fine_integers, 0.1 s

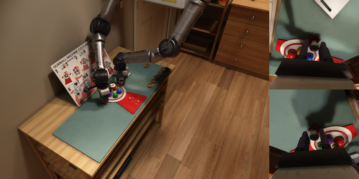R 494 -133 52, 0 0 -100, -56 -83 0, 33. L 300 -132 51, 0 0 -100, -43 90 0, 33. Base. Camera 1185 494 999, -62 -37 -69, -51 86 0
49416,-13251,5182,-30010,9266,-73,3301,29977,-13216,5119,-6965,30629,56,3303,0,0,0

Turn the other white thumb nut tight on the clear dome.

49424,-13246,5183,-31127,4601,22,1801,29978,-13216,5119,-11545,29218,57,1803,9,0,0
